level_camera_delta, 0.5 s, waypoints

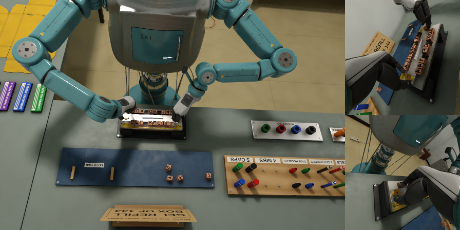R -97 919 470, 0 100 0, 69 0 72, 16, tips 15 25 125, 15 69 126, 7 43 74. L 118 917 470, 1 100 0, 59 -1 81, 16, tips 15 -25 124, 16 -69 125, 6 -43 74. Base. Camera 1017, 9 89 46, 100 -10 0

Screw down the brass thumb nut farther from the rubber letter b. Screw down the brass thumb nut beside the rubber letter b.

R499514500499408501490t500506500i500491500m499500499 L500514500499408501492t500494500i500504500m500500501 B500500500
